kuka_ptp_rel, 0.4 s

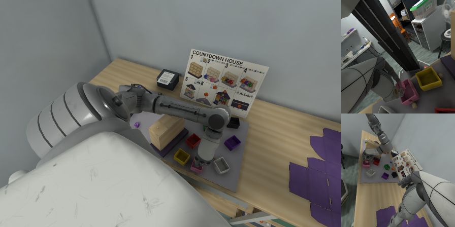R joints 47 62 -39 120 90 -67 -15, 570 -191 331, 0 0 -100, 26 96 0, 104, tips 9 -10 133, 25 112 135, 6 113 135, -11 113 131. L joints 24 44 -48 121 85 -96 -86, 360 179 88, 0 0 -100, 89 45 0, 7, tips 16 -35 134, 17 -69 135, 7 -49 68, -11 -47 60. Torso joints 872. Base. Head 51 53. Camera 102 57 763, 38 47 -80, 78 -63 0

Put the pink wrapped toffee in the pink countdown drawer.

L: PTP_REL {A1 -0.59, A2 -1.07, A3 -1.81, A4 -3.46, A5 -2.21, A6 1.14, A7 -3.44}
L: GRIP(0.0)
L: SET_thumb({thumb_x -0.9, thumb_y 9.5, thumb_z 2.3})
L: SET_index({index_x -1.3, index_y -9.0, index_z 2.4})
